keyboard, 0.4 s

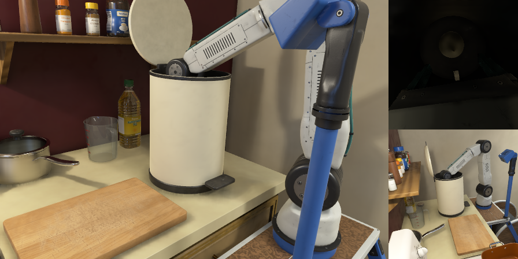R -22 320 901, 4 100 1, 67 -4 74, 110. Camera 1359, 1 30 95, 100 -5 0

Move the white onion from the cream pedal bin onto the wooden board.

> a3 f13 w4
